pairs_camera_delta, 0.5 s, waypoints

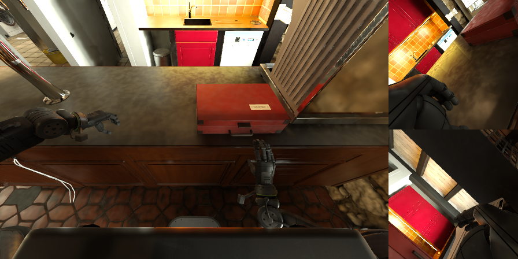R 220 87 491, 0 -57 82, 0 -82 -57, 81, tips 12 -10 103, 17 89 104, 4 89 105, -11 90 102, -24 88 86. L -341 -8 544, 7 48 87, -41 81 -41, 32, tips 13 -17 105, 17 -62 105, 3 -62 105, -10 -62 102, -23 -64 92. Base. Head 0 52. Camera 556, 0 -61 -79

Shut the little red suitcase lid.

R: position x=+0 y=+2 z=-4 rotation rx=+0.2 ry=+0.0 rz=+0.0 thumb thumb_x=+0 thumb_y=+0 thumb_z=+0 index index_x=+0 index_y=+0 index_z=+0 middle middle_x=+0 middle_y=+0 middle_z=+0 ring ring_x=+0 ring_y=-1 ring_z=+0 little little_x=+0 little_y=+0 little_z=+0 | L: position x=+0 y=+2 z=-4 rotation rx=+0.2 ry=+0.0 rz=+0.0 grip=-1 thumb thumb_x=+0 thumb_y=+1 thumb_z=+0 index index_x=+0 index_y=+0 index_z=+0 middle middle_x=+0 middle_y=-1 middle_z=+0 little little_x=+0 little_y=+0 little_z=+0 | base forward=+0 left=+0 turn_left=+0.0
